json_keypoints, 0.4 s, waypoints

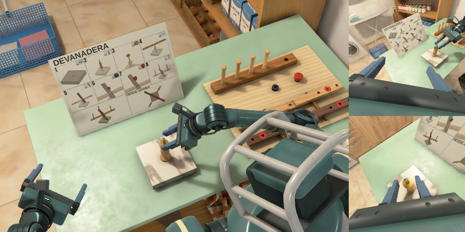R 464 118 145, 33 64 -70, 89 -46 0, 43. L 359 439 335, 76 -44 -48, -63 -69 -36, 110. Base. Camera -190 323 1291, 53 -19 -83, -39 -92 -4
{"right": {"points": [424.3, 41.8, 228.3, 435.8, 133.0, 145.0, 491.7, 104.0, 144.8]}, "left": {"points": [267.5, 491.4, 393.2, 318.0, 394.1, 311.9, 399.4, 483.8, 359.1]}, "base": [0.0, 0.0, 0.000]}

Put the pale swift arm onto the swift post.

{"right": {"points": [427.1, -32.3, 248.3, 431.2, 59.5, 164.4, 491.5, 32.8, 164.1]}, "left": {"points": [267.5, 491.3, 393.3, 317.9, 394.0, 311.9, 399.4, 483.7, 359.2]}, "base": [-0.2, -0.2, 0.000]}
